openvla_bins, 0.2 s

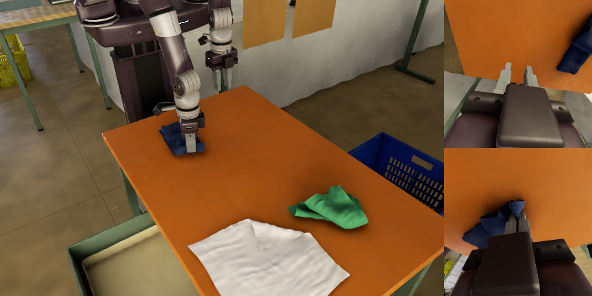R -96 -4 1076, 1 77 64, 11 63 -77, 8. L 1 -214 1174, 2 78 62, -84 35 -41, 30. Base. Camera 1481, -3 -79 -62

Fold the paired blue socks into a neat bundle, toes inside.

126 122 125 128 129 127 20 128 128 128 128 128 128 81 128 128 128
